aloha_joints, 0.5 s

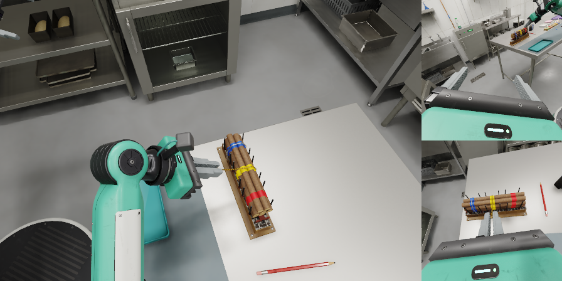R joints -40 73 64 126 -133 93 58, 436 -643 1004, 52 -56 -65, -73 -68 0, 7. L joints 52 5 -8 97 77 -88 127, 647 28 1076, 20 -95 -25, -91 -8 -41, 110. Torso joints 499. Camera 199 -746 1518, 49 22 -84, 38 -93 -3
[0.903, 0.086, -0.141, 1.702, 1.335, -1.535, 2.210, 1.00, -0.697, 1.275, 1.122, 2.207, -2.327, 1.628, 1.012, 0.06, 0.499]

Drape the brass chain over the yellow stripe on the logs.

[0.903, 0.086, -0.141, 1.701, 1.335, -1.534, 2.209, 1.00, -0.772, 1.214, 0.994, 2.200, -2.450, 1.471, 1.075, 0.00, 0.499]
